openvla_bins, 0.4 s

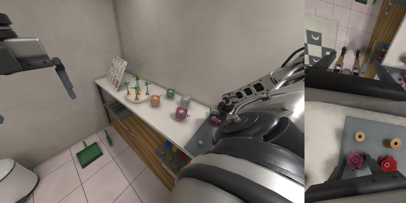R 406 125 652, 8 67 74, 93 20 -29, 63. L -247 5 221, 0 82 57, 71 -41 58, 110. Base. Head -45 35. Camera 501, 0 -82 -57

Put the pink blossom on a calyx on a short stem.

128 128 128 128 128 128 54 128 128 128 128 128 128 255 128 128 128 128 128
